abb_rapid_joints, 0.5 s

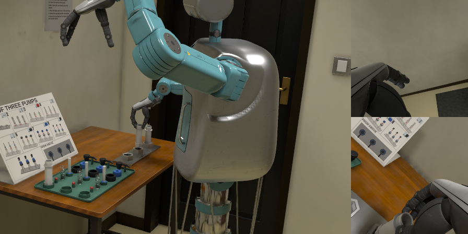R joints -47 38 47 114 47 -51 16, 242 -582 144, 1 0 -100, 87 -49 0, 20, tips 16 29 124, 22 64 125, 4 63 126. L joints 114 45 -56 106 83 -114 56, 433 224 605, 0 0 -100, -100 0 0, 96, tips 15 12 123, 21 -106 124, 4 -106 125. Torso joints 371. Base. Camera 357 1535 761, -13 -96 -26, -99 11 7
T_ROB_R: MoveAbsJ [-47.4,37.8,47.1,113.5,47.1,-51.3,16.4], vmax, fine, tool0;
T_ROB_R: g_MoveTo 19.6;
T_ROB_R: Set_thumb [15.7,29.0,124.4];
T_ROB_R: Set_index [21.9,63.9,125.4];
T_ROB_R: Set_middle [4.2,63.3,125.6];
T_ROB_L: MoveAbsJ [113.8,44.5,-55.5,105.9,83.1,-114.1,56.1], vmax, fine, tool0;
T_ROB_L: g_MoveTo 96.0;
T_ROB_L: Set_thumb [15.2,12.0,123.1];
T_ROB_L: Set_index [21.2,-105.7,124.2];
T_ROB_L: Set_middle [4.1,-106.2,125.3];
Set_torso [370.8];
Set_base [0.0,0.0,0.0];

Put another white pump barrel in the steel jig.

T_ROB_R: MoveAbsJ [-46.0,37.4,46.3,113.6,44.4,-52.6,18.9], vmax, fine, tool0;
T_ROB_R: g_MoveTo 5.2;
T_ROB_R: Set_thumb [17.8,44.8,120.2];
T_ROB_R: Set_index [21.0,54.0,122.5];
T_ROB_R: Set_middle [4.6,57.1,123.4];
Set_base [-0.1,-0.1,0.0];
